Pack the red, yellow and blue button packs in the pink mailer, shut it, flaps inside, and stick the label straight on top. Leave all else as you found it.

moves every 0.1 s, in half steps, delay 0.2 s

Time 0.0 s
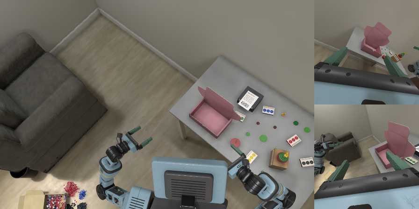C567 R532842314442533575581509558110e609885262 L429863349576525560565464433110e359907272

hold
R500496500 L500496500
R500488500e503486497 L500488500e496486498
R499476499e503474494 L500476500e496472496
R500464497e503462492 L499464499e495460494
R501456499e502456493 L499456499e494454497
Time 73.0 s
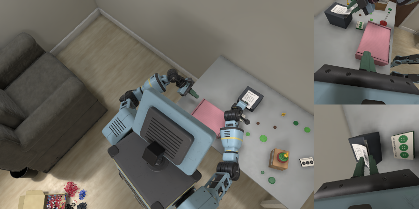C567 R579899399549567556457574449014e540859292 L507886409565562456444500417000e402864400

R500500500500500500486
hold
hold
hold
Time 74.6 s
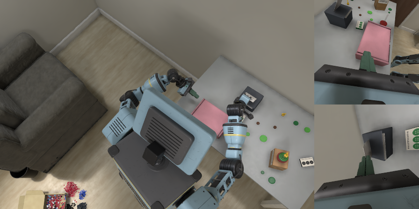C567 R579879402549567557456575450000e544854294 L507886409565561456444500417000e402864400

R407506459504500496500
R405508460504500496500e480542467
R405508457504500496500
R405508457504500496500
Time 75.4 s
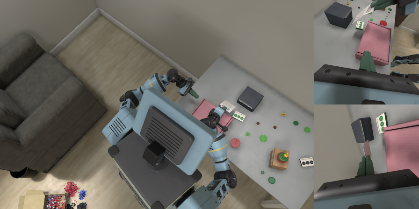C567 R540880384552561561460580454000e533872281 L507886409565561456444500417000e402864400

R412506462503500497500
R444504475
hold
hold
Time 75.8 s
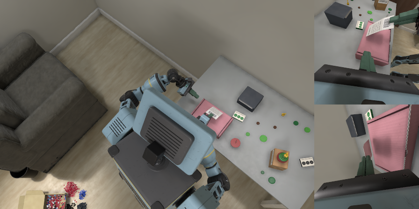C567 R521881376553558562462582456000e525878278 L507886409565561456444500417000e402864400

hold
hold
hold
R512514516
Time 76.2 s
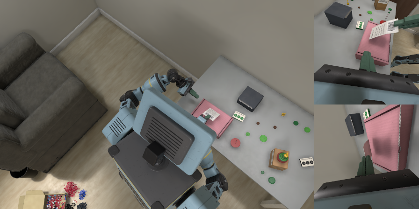C567 R521881375553558562462582456000e525878278 L507886409565562456444500417000e402864400

R520526528
R512532519
R497530500
R489528488
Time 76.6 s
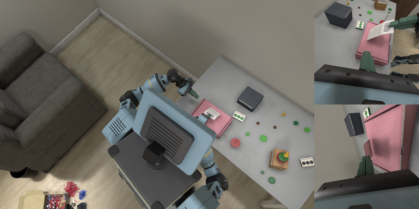C567 R523885379553558562462582456000e525877278 L507886409565562456444500417000e402864400

R489526485 L506502495
R491526487 L532514470
R490528490 L563530444500498500500
R493528493 L577536430500496500500e555536468
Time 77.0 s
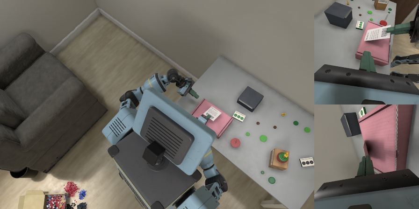C567 R521891377553558562462582456000e524879275 L508887408566562456444500417000e404865400

R496530493 L576536432500496500500
R495532494 L569534439
R496530496 L558536448
R499518499 L542534463
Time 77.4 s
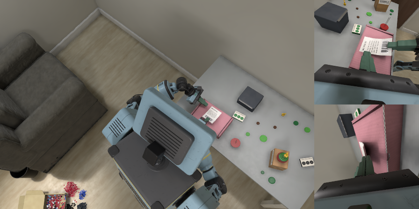C567 R520897375553558562462582456000e523881272 L524894394566561457446500416000e416872393

R500506500 L526532478
L510520490
hold
hold
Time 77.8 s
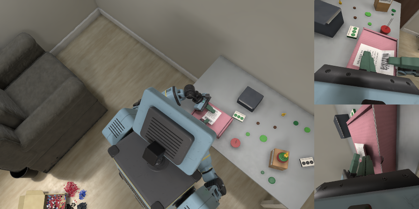C567 R520900375553558562462582456000e522881272 L532901387566561457446500416000e421874390

R503494503500500500514 L497506500
R503490503 L499508501
R496486496e508496503
R488484487e506500497 L496508501
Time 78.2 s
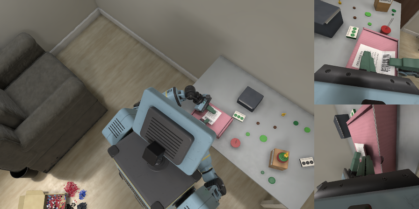C567 R520900375553558562462582456014e522881272 L532901387567561457446500416000e421874390

R484480482
R489484485500500500486
R508490509
R527500532
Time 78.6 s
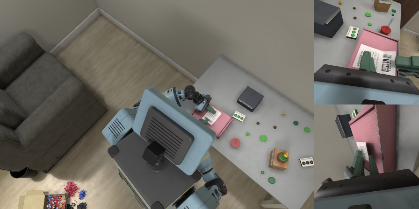C567 R517896373553558562462582456012e523881271 L532901387567561457446500416000e421874390

R537516542
R533532538
R520536525
R508532512
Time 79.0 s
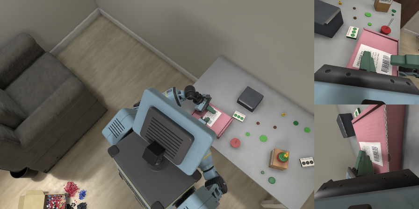C567 R523898379553558562462582456000e524879275 L532901387567561457446500416000e421874390

R503520503
hold
hold
R492494488
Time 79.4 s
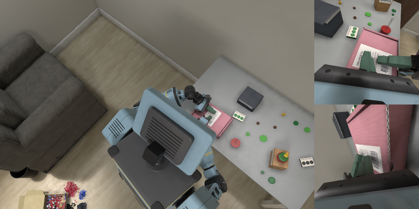C567 R524903381553557563463582457000e524879275 L532901387567561457446500416000e421874390

R482482478
R474486469
R474500469
R482516481
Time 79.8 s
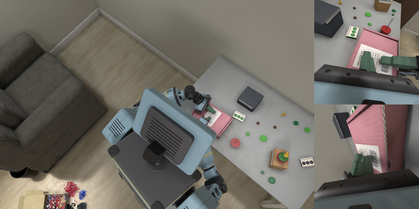C567 R522900378553557562462582457000e523880273 L532901387567561457446500416000e421874390

R495520494
R500516500
hold
hold
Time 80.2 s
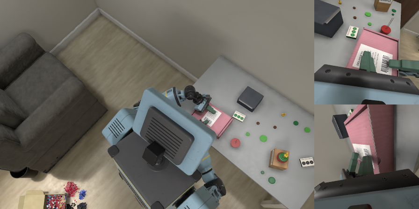C567 R519903374553557562462582457000e522882271 L532901387567561457446500416000e421874390

R503472497499500501510 L493472504500500500510
R509440489499500501537e520492506 L484440512500500500526
R525424471497500503500e534488493 L465430533
R539434448491500505540e539490477 L442450549499500501533
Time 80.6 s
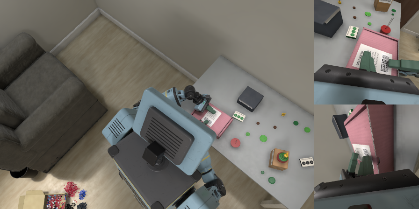C567 R519899374553558562462582457007e524881271 L531897388567561457446500416007e420873392

R547438439491500505540e542490469 L432458559
R544446442493500507527e539490472 L430460560500500500530
R530466464 L431458561e448474521
R510488488 L436462557
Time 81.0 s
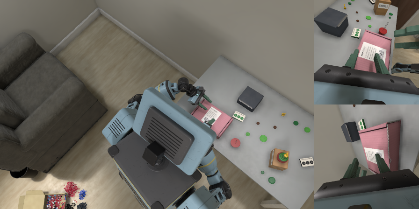C567 R527885363551562560460578452065e532879265 L519886398567561458446500416054e409867398

R500500500497502500500 L459478535
L484494512499500501500
R500500500500500500500
hold
